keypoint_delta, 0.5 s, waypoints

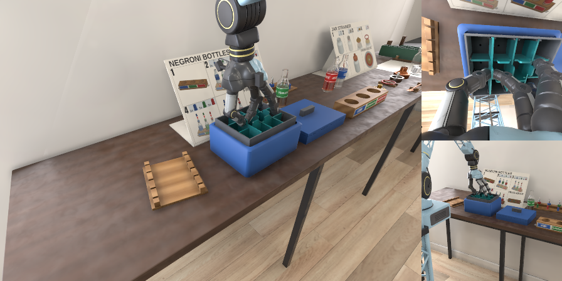R 90 313 570, 10 99 9, 80 -13 59, 0, tips 0 -12 175, 30 95 176, 0 9 178, -30 95 176. Camera 452, -2 56 83, 100 3 0

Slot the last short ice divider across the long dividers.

R500507500496500498503499503t500495499i500500500m500504500r500500500
